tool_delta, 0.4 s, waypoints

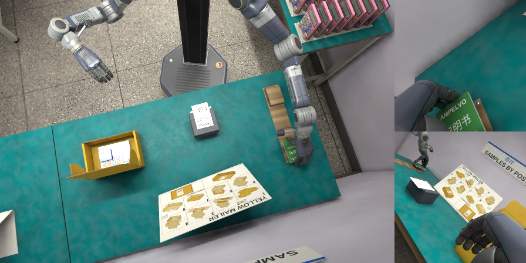R -402 990 457, 31 90 -29, 65 -43 -63, 45, tips 15 17 125, 21 77 125, 4 77 125, -12 78 122, -27 80 110. L 438 1119 131, 0 100 0, -34 0 94, 96, tips 15 14 122, 21 -106 124, 4 -108 124, -13 -105 121, -28 -102 103. Base. Camera 1937, 0 98 19, 100 0 0

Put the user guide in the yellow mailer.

R500500500t500500500i500500500m500500500r500500500l500500500 L500499494500500500491t500483504i500509502m500506501r500503501l500501501 B500500500
